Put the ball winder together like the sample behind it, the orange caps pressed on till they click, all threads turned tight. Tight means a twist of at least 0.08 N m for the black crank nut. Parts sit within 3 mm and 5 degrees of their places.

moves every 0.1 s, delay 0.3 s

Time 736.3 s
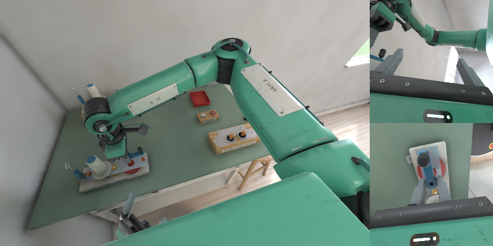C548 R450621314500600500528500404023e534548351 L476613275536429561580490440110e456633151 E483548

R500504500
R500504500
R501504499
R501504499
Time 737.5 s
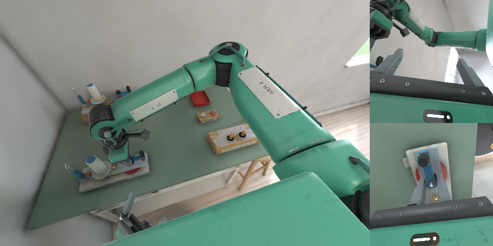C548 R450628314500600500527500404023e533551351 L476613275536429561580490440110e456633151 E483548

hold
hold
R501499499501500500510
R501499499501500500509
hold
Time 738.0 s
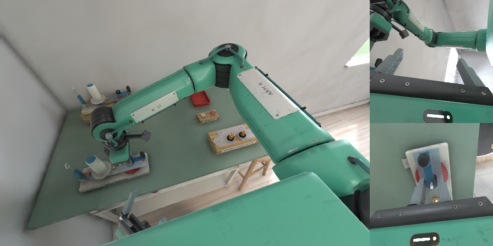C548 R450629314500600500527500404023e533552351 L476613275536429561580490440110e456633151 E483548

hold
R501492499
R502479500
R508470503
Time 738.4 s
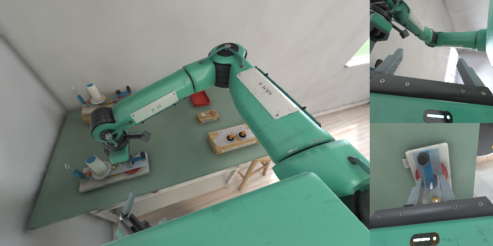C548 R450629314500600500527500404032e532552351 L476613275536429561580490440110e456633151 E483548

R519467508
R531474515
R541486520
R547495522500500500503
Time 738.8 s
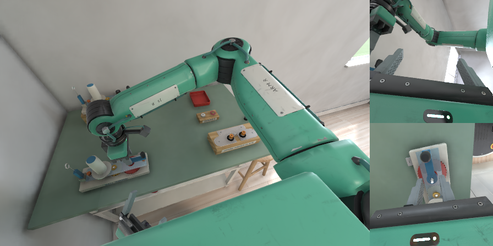C548 R452621315500600500527500404032e535547351 L476613275536429561580490440110e456633151 E483548

R549499523e555498503
R548499523e556500500
R547499523e556501497
R547500523e553501493
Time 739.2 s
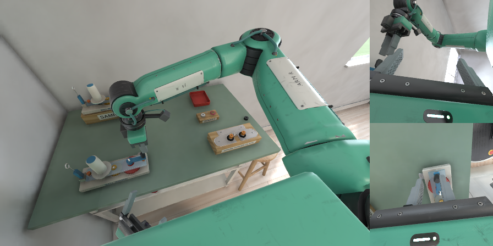C548 R468614323500600500527501404035e555544354 L476613275536429561580490440110e456633151 E483548

R547500523
R547500522
R547499522
R547499523500499500503
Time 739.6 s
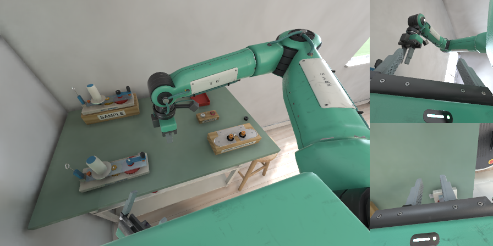C548 R486615332499600500527501404035e579544352 L476614275536429561580490440110e456633151 E483548

R546499523e548503478
R546499523
R546499523
R546500522
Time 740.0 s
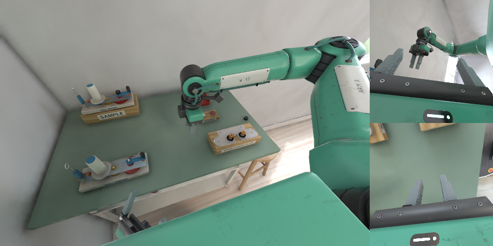C548 R507615343499600500527500404035e602547345 L476613275536429561580490440110e456633151 E483548

R547499522
R546499523e531504474
R546499523e527504475
R546499523501500499503e524506476
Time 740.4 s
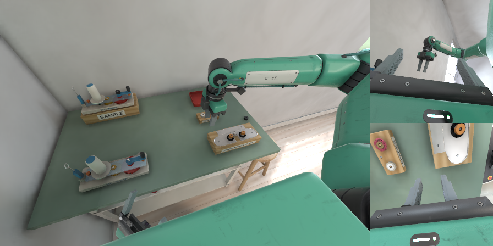C548 R531615355499600500528500404038e621549334 L476613275536429561580490440110e456633151 E483548

R546499522e521505477
R546499522
R546499523
R545502522
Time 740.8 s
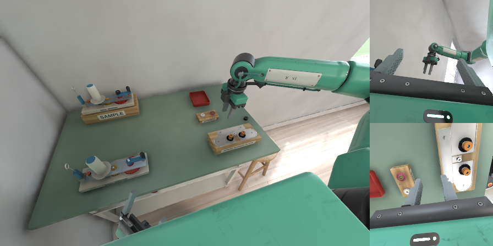C548 R552615365499600500528500404041e634552322 L476614275536429561580490440110e456633151 E483548

R542508521
R534517517
R522525511500499500500
R510526505
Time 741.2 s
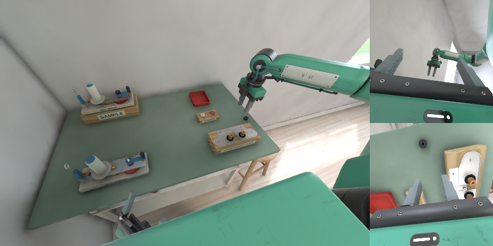C548 R573616375499600500528500404041e641555313 L476613275536429561580490440110e455633151 E483548

R504523502
R500515500
R499506499
Re499497501
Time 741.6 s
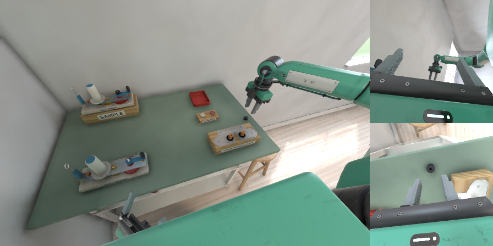C548 R583624381499600500529500404041e643558310 L475613275536429561580490440110e455633151 E483548

hold
hold
hold
hold
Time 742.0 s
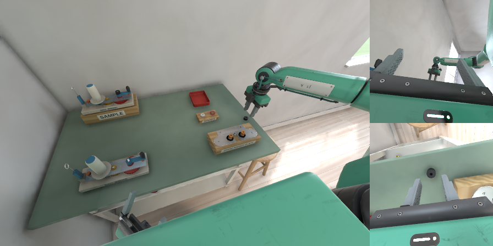C548 R584630381500600500529500404041e643558311 L476614275536429561580490440110e455633151 E483548

hold
R498497499
hold
R498498498
hold
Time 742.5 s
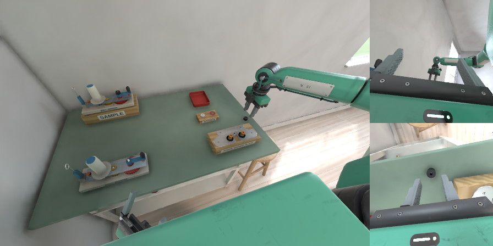C548 R584631381499600500529500404041e643558311 L476614275536429561580490440110e455633151 E483548

hold
R501509500
R501519500500501499500
R501521500
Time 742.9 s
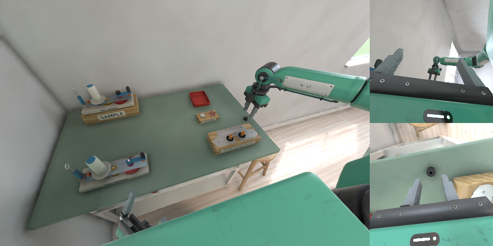C548 R584630381499600500529500404041e643558311 L476614275536429561580490440110e455633151 E483548

R500518500
R500513499
R500508499
hold
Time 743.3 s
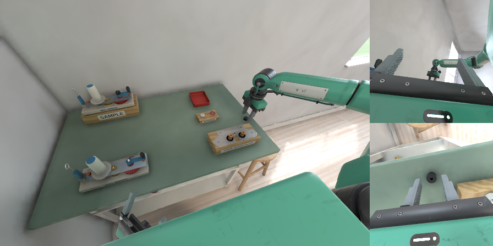C548 R584638381500600500528500404041e642560312 L476614275536429561580490440110e455633151 E483548

hold
R499498499500500500460
hold
R499499499
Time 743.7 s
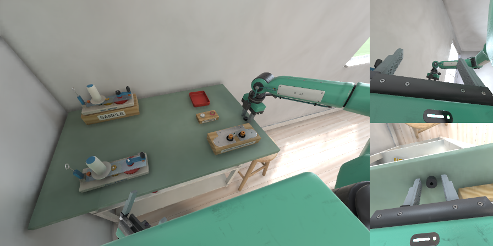C548 R584641381500600500528500404041e642561313 L476614275536429561580490440110e455633151 E483548

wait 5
R500500498
hold
hold
hold
R500487499
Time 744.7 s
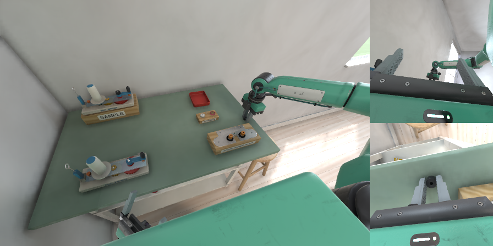C548 R584641381500600500528500404021e642561313 L476614275536429561580490440110e455633151 E483548

R499473498500499500500
R494462496500496500500
R488459493500493500500
R477464487500487499500e498489502
R467471482500480499500
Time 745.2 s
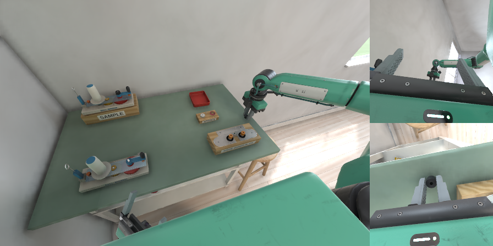C548 R584636381500600500529500404021e642560312 L476614275536429561580490440110e455633151 E483548

R458480478500474500500
R454490476500472500500
R452495475500471500500
R452496475500471500500e482492521
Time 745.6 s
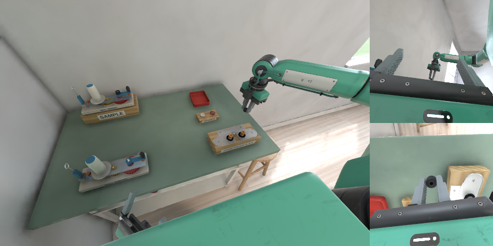C548 R575620376501600501548500412021e641555313 L475613275536429561580490440110e455633151 E483548

R452497475500471500500e477491524
R452496475500471500500e475493525
R452496475500471500500e472495526
R452497475500470500500e469492526
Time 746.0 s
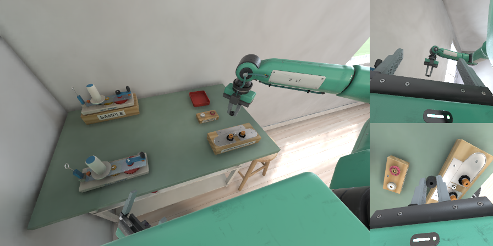C548 R554617366500600501581500441021e635553321 L476613275536429561580490440110e455633151 E483548

R452497475500471500500
R452496475500471500500
R452496475500471500500
R452496475500471500500
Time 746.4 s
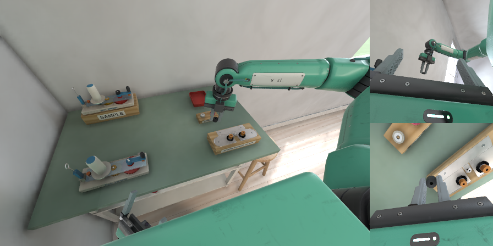C548 R536616357500600501597500477021e622550333 L476614275536429561580490440110e456633151 E483548

R452496474500471500500e452494522
R453496475500471500500e451494519
R452497475500471500500e448494516
R452497475500471500500
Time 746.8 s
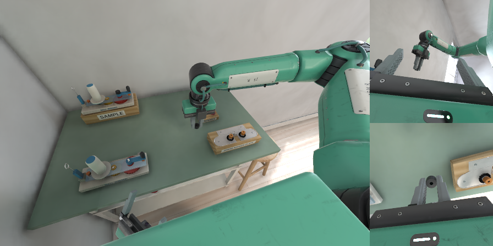C548 R512615345500600501596500527021e603547344 L476613275536429561580490440110e456633151 E483548

R452496475500471500500
R453496475500471500500
R453497476500471500500
R453496476500471501500e448500501
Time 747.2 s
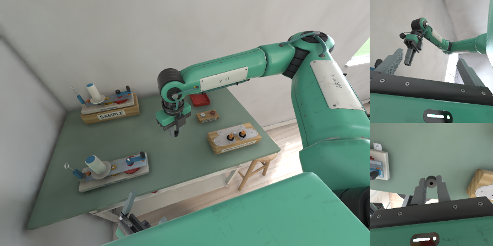C548 R493614336500600501578500562021e580544352 L476613275536429561580490440110e456633151 E483548

R453496475500470501500e446500497
R454498476500471500500e449502495
R460507479500476500500e455508494
R468516483500481501500e464512494
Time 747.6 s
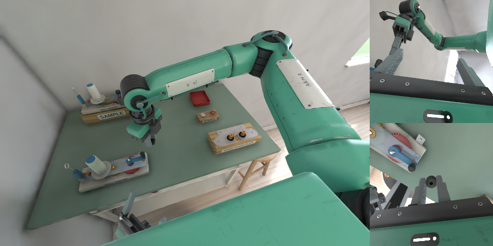C548 R469612324500600500538500593021e556545354 L476613275536429561580490440110e456633151 E483548

R482521490500488501500
R494520496
R500511499500499500500
hold
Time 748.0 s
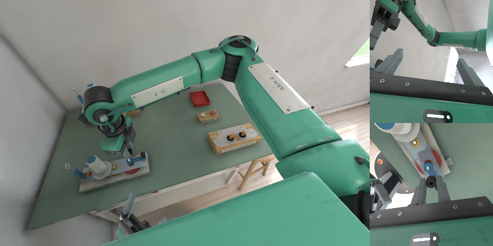C548 R452615315500600500501500600021e536548352 L476613275536429561580490440110e456633151 E483548

R501500499
hold
hold
hold
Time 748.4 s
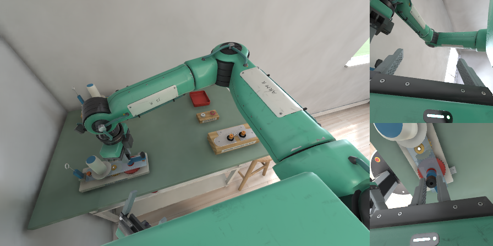C548 R450621314500600500496500600021e533551351 L476613275536429561580490440110e456633151 E483548

R502499500
hold
R502499500
hold
hold
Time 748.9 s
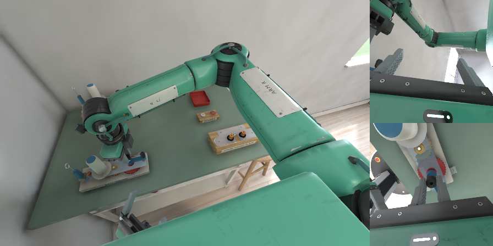C548 R450621314500600500496500600021e534551351 L476613275536429561580490440110e456633151 E483548

hold
R500499499
hold
R500501499
R500503499
R500504499
R501504499
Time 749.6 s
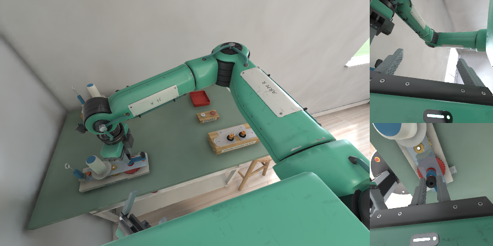C548 R450621314500600500496500600021e534551351 L476613275536429561580490440110e456633151 E483548

R501504500
R501503500
R500502499
R500501499
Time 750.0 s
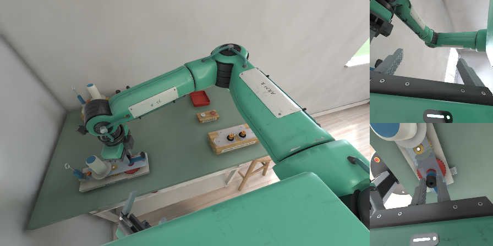C548 R450623314500600500496500600021e534552351 L476613275536429561580490440110e456633151 E483548

hold
hold
R501500499500502501500
R501500499500508501500
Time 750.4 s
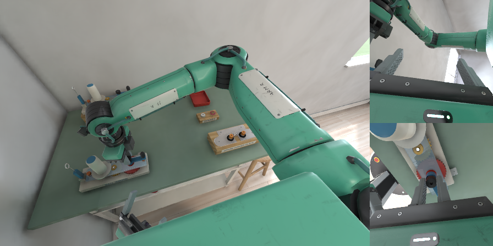C548 R450624314500600499496501600021e533553351 L476613275536429561580490440110e456633151 E483548

R501500499500527500500
R500500499500546500500
R500500499500555500500
R500500499500556501500
R501500499500556501500e499495499
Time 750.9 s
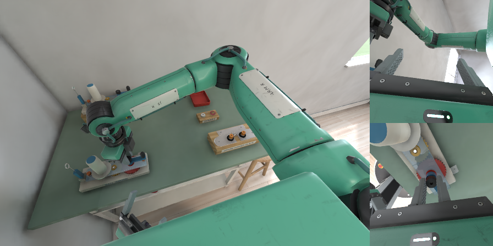C548 R450624314499600500516501599021e534553351 L476613275536429561580490440110e456633151 E483548

R501500499500557500500
R500500499500557500500
R500500499500556501500
R500500499500557501500
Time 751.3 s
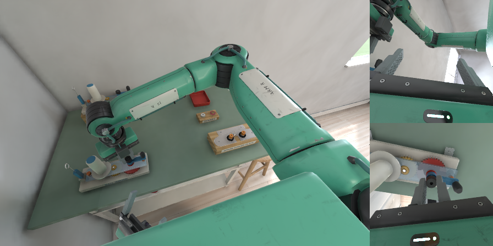C548 R450624314499600500585500553021e533552351 L476613275536429561580490440110e456633151 E483548

R500500499500557501500
R500500499500557501500
R500500499500557501500e499494499
R500500499500557500500
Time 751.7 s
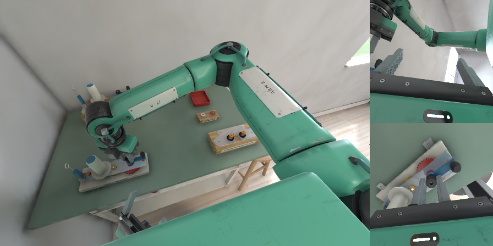C548 R450624314500600500598500481021e533551351 L476613275536429561580490440110e456633151 E483548

R500500499500556500500
R500500499501556501500
R500500499501557501500
R500500499500557500500
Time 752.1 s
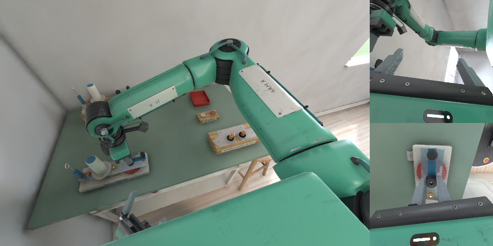C548 R450624314501600500539499408021e532549351 L476613275536429561580490440110e456633151 E483548

R500500499500556500500
R500500499501556501500
R500500499501557501500
R500500499500557500500e497494498
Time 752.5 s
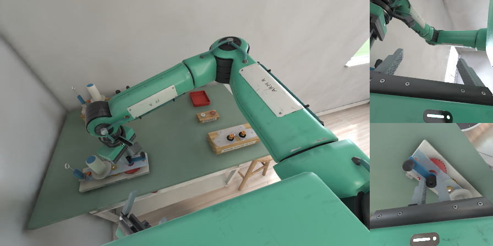C548 R450624314501600499455500411021e532547350 L476613275536429561580490440110e456633151 E483548

R500500499500557500500
R500500499500557501500
R500500499500553501500
R500500499500533500500
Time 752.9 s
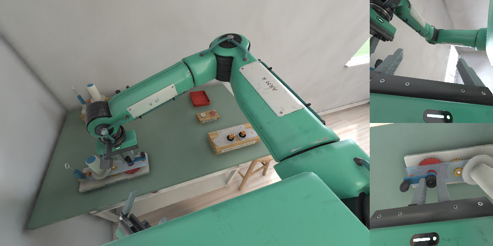C548 R450624314500600500406500466021e532545350 L476613275536429561580490440110e456633151 E483548

R500500499500511500500
hold
R500500499500500501500
hold
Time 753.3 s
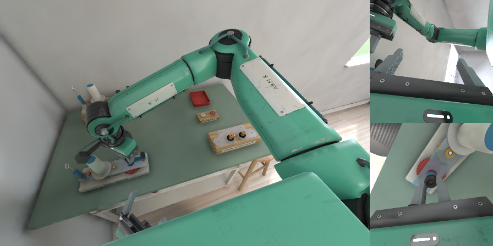C548 R450624314500600499411501546021e532543349 L476613275536429561580490440110e456633151 E483548

hold
R500500499500498500510
R500500499500492500508
R501499500500473500500
R501499500500454500500e501504501
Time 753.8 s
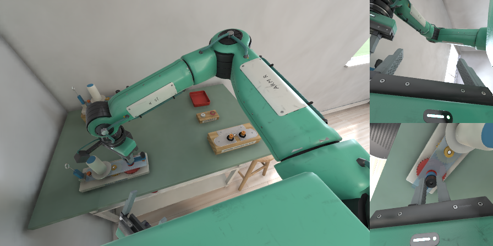C548 R450624314500600499412500547021e532543349 L476613275536429561580490440110e456633151 E483548

R501499499500445500500
R501499499500443500500
R501499500500443500500
R501499500500443500500e501504501
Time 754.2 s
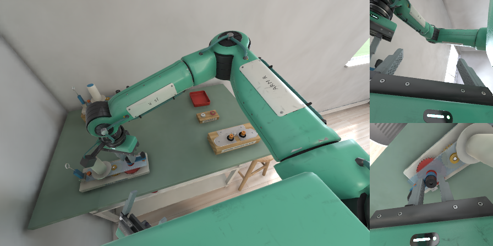C548 R450625314501600499400501510029e532544350 L476613275536429561580490440110e456633151 E483548

R500499499500444500500
R500499499500444500500
R501500499500443500500
R501499500500443500500
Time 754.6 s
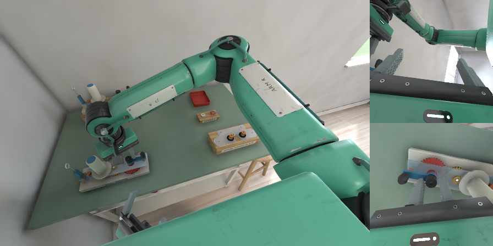C548 R450625314501600499429500430029e532547350 L476613275536429561580490440110e456633151 E483548

R501499499500443500500e500501500
R501500499500443500500
R500500499500443500500
R500499499500444500500
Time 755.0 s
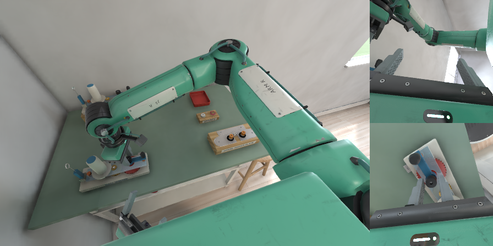C548 R450625314501600500507500400029e532549351 L476614275536429561580490440110e456633151 E483548

R501499500500443500500
R501499500500443500500
R501499499501443500500
R500499499501444500500e500500500
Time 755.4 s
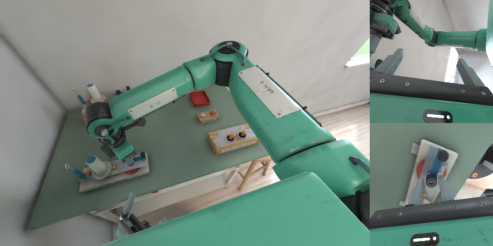C548 R450625314500600500580500440029e533550351 L476613275536429561580490440110e456633151 E483548

R500499499500444499500
R501499499500443499500
R501500499500443500500
R501500500500443500500
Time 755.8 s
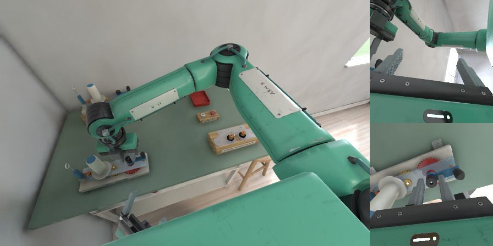C548 R450625314499600501597501523029e533552351 L476613275536429561580490440110e456633151 E483548

R500499500500443500500
R500499499500448500485e498499499
R501499499501469500500
R501499499501496500500
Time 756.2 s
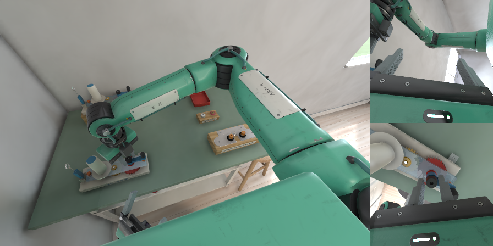C548 R450625314499600500545501589029e534553351 L476614275536429561580490440110e456633151 E483548

R501499499500525500500
R501499499500547500492
R501499499500556500500
R501499499500557500500
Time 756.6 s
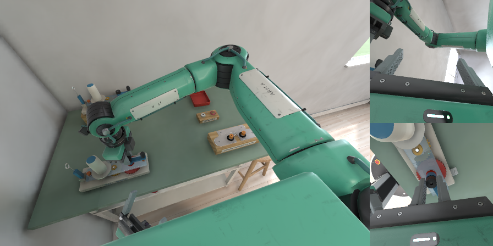C548 R450625314499600500501500600021e534553351 L476613275536429561580490440110e456633151 E483548

R501499499500556500500
R501499499500556501500
R501499499500557501500
R500499498500557500500e498494499
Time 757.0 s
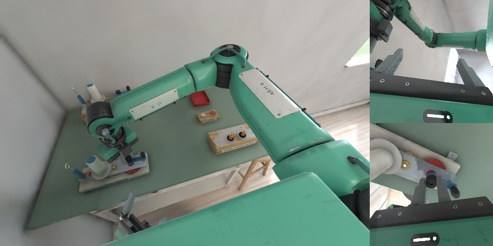C548 R450625314500600500571500570021e533552351 L476613275536429561580490440110e456633151 E483548

R500499498500557500500
R500499498500557501500
R500499498500557501500
R500499498500557501500
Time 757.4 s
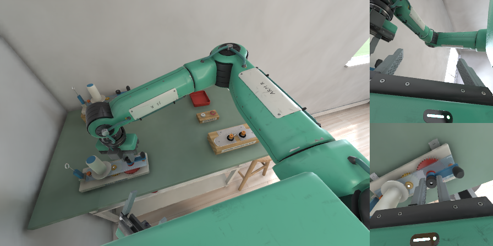C548 R450625314500600501600500491021e533551351 L476613275536429561580490440110e456633151 E483548

R500499498500557501500
R500499499500556501500
R500499499500556501500e499495499
R499499499500557501500
